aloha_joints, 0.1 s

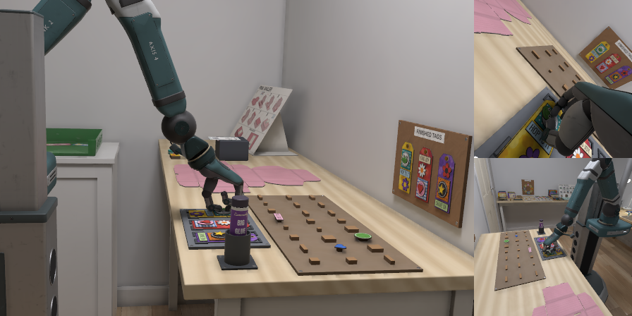R joints 83 31 128 -16 -1, 135 -477 1, -1 0 -100, 13 -99 0, 1, tips 18 35 106, 19 57 107, 6 43 69. Torso joints 595. Base. Camera -1053 -300 343, 97 -17 -17, -16 -99 4
[1.446, 0.534, 2.235, -0.275, -0.010, 0.01, 0.018, 0.035, 0.106, 0.019, 0.057, 0.107, 0.006, 0.043, 0.069, 0.595, 0.000, 0.000, 0.000]

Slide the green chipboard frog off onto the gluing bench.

[1.444, 0.534, 2.235, -0.275, -0.009, 0.00, 0.018, 0.037, 0.106, 0.019, 0.056, 0.107, 0.006, 0.043, 0.067, 0.595, 0.000, 0.000, 0.000]
